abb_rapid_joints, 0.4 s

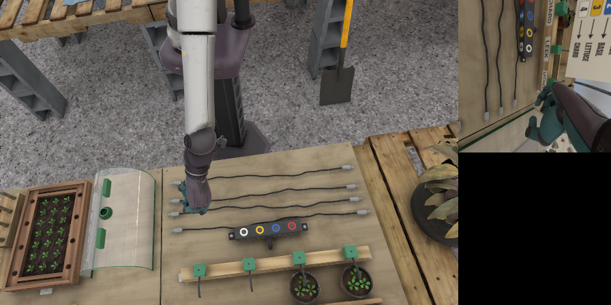R joints -39 46 -21 98 -26 14 -17, 584 132 156, 22 -66 -72, 59 67 -44, 12, tips 17 27 106, 17 66 108, 6 43 74, -10 40 66, -21 39 59. Torso joints 830. Base. Camera 809 417 958, -44 -22 -87, -26 96 -11
MoveAbsJ [-39.1,45.5,-20.7,97.8,-25.8,14.0,-17.1], vmax, fine, tool0;
g_MoveTo 12.2;
Set_thumb [16.9,27.5,106.2];
Set_index [17.3,66.2,107.6];
Set_middle [6.3,43.2,74.5];
Set_ring [-10.1,39.9,66.3];
Set_little [-21.4,39.0,59.5];
Set_torso [830.3];
Set_base [0.0,0.0,0.0];

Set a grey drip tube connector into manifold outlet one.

MoveAbsJ [-41.8,54.8,-31.5,97.8,-16.6,-1.7,-2.4], vmax, fine, tool0;
g_MoveTo 12.5;
Set_thumb [16.9,27.3,106.3];
Set_index [16.9,66.2,107.6];
Set_middle [6.2,43.3,74.8];
Set_little [-21.1,39.0,59.6];
